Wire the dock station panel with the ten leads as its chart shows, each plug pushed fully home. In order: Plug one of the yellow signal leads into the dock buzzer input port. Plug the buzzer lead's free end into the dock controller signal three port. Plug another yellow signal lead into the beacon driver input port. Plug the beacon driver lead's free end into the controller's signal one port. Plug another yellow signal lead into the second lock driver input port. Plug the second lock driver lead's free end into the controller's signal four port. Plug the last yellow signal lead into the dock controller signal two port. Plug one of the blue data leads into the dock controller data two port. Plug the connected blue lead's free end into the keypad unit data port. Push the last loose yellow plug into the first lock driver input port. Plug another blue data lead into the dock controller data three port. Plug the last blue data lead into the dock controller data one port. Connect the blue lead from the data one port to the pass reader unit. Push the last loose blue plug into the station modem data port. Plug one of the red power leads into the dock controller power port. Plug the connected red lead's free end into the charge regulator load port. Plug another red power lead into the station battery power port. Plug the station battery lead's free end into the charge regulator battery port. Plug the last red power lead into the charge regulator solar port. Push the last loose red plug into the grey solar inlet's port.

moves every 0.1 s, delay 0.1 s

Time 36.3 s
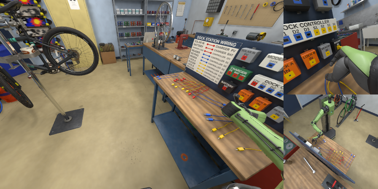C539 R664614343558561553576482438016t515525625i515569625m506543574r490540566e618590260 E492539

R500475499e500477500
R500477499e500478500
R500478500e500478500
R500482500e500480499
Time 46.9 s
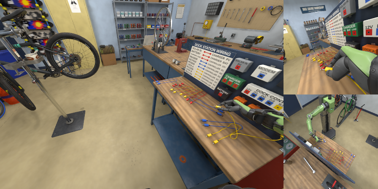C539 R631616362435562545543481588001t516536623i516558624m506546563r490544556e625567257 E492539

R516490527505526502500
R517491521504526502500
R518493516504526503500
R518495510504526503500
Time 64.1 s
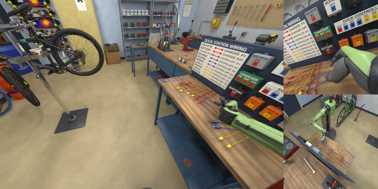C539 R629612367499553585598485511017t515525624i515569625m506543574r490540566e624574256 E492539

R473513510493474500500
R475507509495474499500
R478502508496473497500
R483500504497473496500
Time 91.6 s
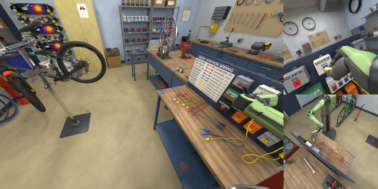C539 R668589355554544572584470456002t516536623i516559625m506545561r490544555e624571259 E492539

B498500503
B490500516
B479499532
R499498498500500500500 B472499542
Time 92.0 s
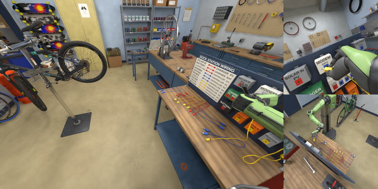C539 R668589355554544572584470456002t516535623i516559624m507545562r490544555e624571259 E492539

B473499538
B483500524
hold
hold
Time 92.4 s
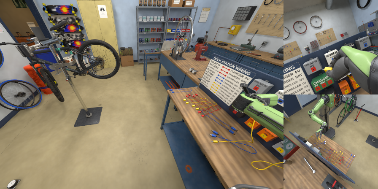C539 R668588356554544572584470455002t516535623i516559624m507545562r490544555e624571261 E492539

hold
hold
hold
hold
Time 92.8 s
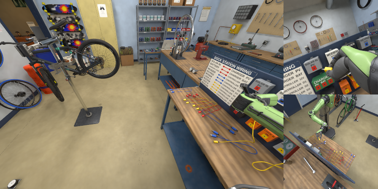C539 R668589355554545572584469456002t516535623i516559624m507545562r490544555e624571259 E492539

hold
hold
hold
hold
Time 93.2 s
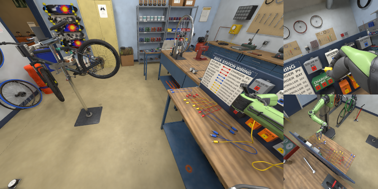C539 R668589355554545572584470456002t516535623i516559624m507545562r490544555e624571259 E492539

hold
hold
hold
hold
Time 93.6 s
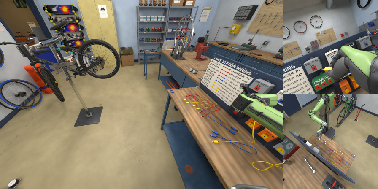C539 R668589356554544572584470456002t516535623i516559624m507545562r490544555e624571260 E492539

hold
R500500499
hold
hold
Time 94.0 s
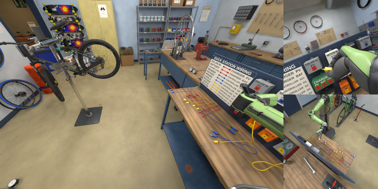C539 R668589355554544572584470456002t516535623i516559624m507545562r490544555e624571259 E492539

hold
R500501500
R500506500e500507500
R499513500e500515500
R499520500e500520500
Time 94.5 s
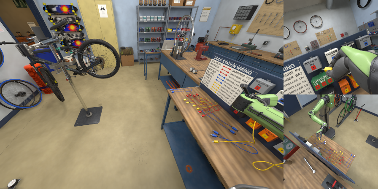C539 R668589355554544572584469456002t516535623i516559624m507545562r490544555e624570259 E492539

R500525501e500521499
R500527501e500523499
R499524501e500523500
R499522501e500522500
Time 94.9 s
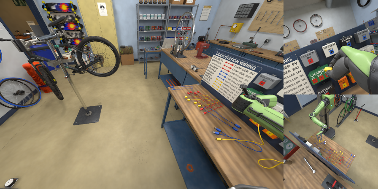C539 R668591355553545572585470456002t516535623i516559624m507545562r490544555e624569259 E492539

R499521501e500522500
R499521501e500522500
R499521500e500522500
R500518500e500522501
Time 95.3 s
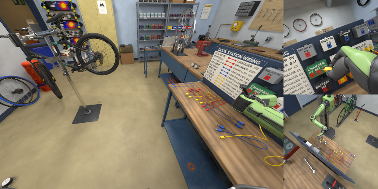C539 R668590355553545572585470456002t516535623i516559624m507545562r490544555e624570259 E492539

R500510501e500516501
R500503500
hold
hold
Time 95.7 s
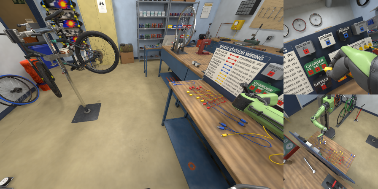C539 R668589356554544572584470456002t516535623i516559624m507545562r490544555e624571259 E492539

hold
hold
hold
hold
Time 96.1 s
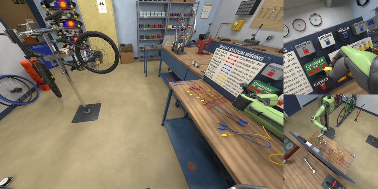C539 R668589355554544572584469456002t516535623i516559624m507545562r490544555e624571259 E492539

hold
hold
hold
hold
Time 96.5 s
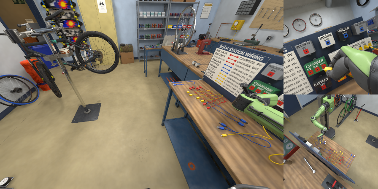C539 R668589355554544572584469456002t516535623i516559624m507545562r490544555e624571259 E492539

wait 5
R509501493501505501500
R519504485502510502500
R527511475503517504500
R531516466504522506500
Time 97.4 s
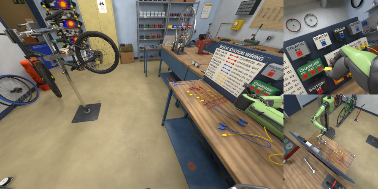C539 R674590351560544566580472446002t516535623i516559624m507545562r490544555e624572260 E492539

R528522461504525506500t502521492i504480491m500500501r500500501
R523525458504525506500t503525490i505476489
R517528458504526507500t504529487i505472486
R512530457503526507500t505533484i504468482
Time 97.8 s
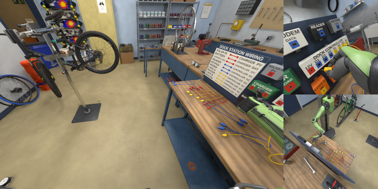C539 R686601333576548544557484419001t515536623i517558624m507545563r490544555e621580261 E492539

R507532458502526507500t506537481i508465480
R506534459502525508500t507540477i509462476
R507537462502524509500
R510537466502520510500t506536481i508465480
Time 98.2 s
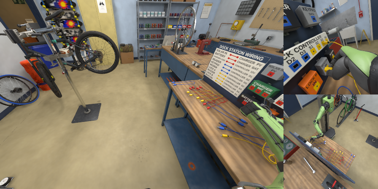C539 R690616314581556515524492403000t515537623i516559624m507545563r490544556e618588264 E492539

R513528479502512508500t505531484i507468482
R515516490503504505500t506535481i508465479
R510506497t507539477i509462476
hold
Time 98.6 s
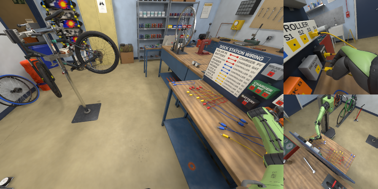C539 R696627306577564505509497400000t516536624i516558624m507545563r490544556e614591270 E492539

Rt506536480i508464479
R500499500t504529486i506470484m500500499r500500499
Rt503522491i504477490m500500498
Rt502517494i503481493m500500499
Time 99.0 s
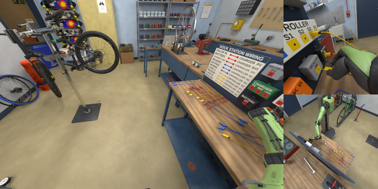C539 R696627306577564506510497401001t516537623i516559625m507545562r490544555e615591270 E492539

R500499500
Rt503518493i502481492m500500501
R500499500
hold
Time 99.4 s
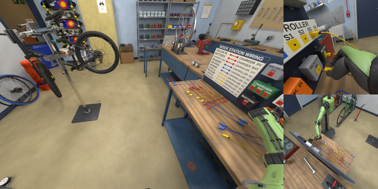C539 R696627306577564506510497401002t516535624i516558625m507545562r490544555e615590270 E492539

hold
R503499500498498501500
R506499500497496503500
R506499500499497502500
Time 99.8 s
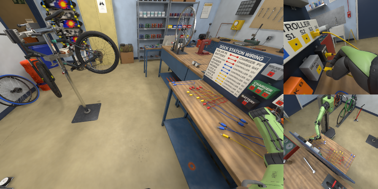C539 R697627306576565506512496401002t516535624i516558625m507545562r490544555e615590270 E492539

R505499501
R504500501502499500500
R504500501
R503500500501500501500
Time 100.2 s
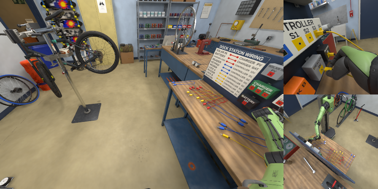C539 R699627306575566509514497401002t516535624i516558625m507545562r490544555e615589270 E492539

R503500500501500500500t503521491i504480491r500500501
R503500500501500500500t504525489i505476488m500500501
Rt505529486i505471485
Rt506532484i505467482
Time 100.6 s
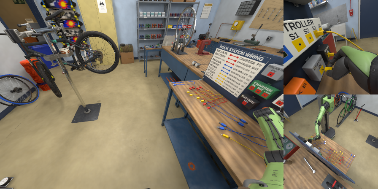C539 R700626306574566509514498401001t515536623i517559625m507545562r490544556e615589271 E492539

Rt507536481i508464479
Rt508539478i509461476
R502501500t507537479i508463478
R500501500499500500500t506533482i507466481
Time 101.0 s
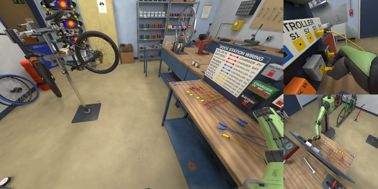C539 R700626306574566509514498401000t515537623i516559625m507545563r490544556e615589271 E492539

R497501500498500499500t506530485i506468483
R495501500498500499500t506528487i506470485
R493500499497500500500t504522491i504476490m500500499
R492499499497500500500t503514495i502484494r500500499
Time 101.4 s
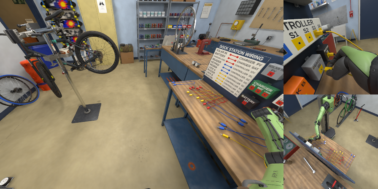C539 R698627306575566507514495401001t516537623i516559625m507545563r490544556e615589270 E492539

R493499500t502510497i502488496
R496500500499500500500
hold
hold
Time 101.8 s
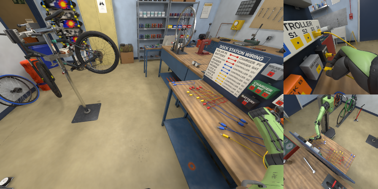C539 R696627306575566505514492401002t517535624i516559625m507545562r490544555e615590269 E492539

hold
R502501500501500500500t501517494i503483494m500500501r500500501
R505502500502500500500t501519493i503482493
R506501500502500500500t501520493i503481492
R505500500502500500500
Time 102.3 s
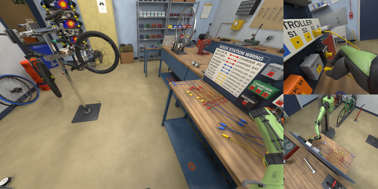C539 R698627306575566507514494401002t517535624i516559625m507545562r490544556e615590270 E492539

R504499500502500500500
R504499500
R504500500501500500500
R503500500501500500500
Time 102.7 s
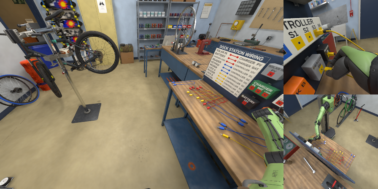C539 R700627306575566509514497401002t516536624i516559625m507545563r490544556e615589271 E492539

hold
hold
R501500500502502501500
R501499500504503501500
